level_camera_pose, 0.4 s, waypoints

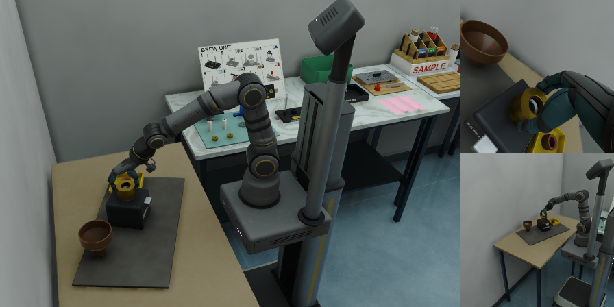R -308 914 1060, 0 100 -1, -100 0 -6, 52, tips 12 6 105, 20 70 105, 5 71 105. Base. Camera 1063, 2 59 81, 100 -3 0
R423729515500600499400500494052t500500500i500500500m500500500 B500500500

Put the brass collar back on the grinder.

R423729515501600499426501567037t500521497i499487499m500488498
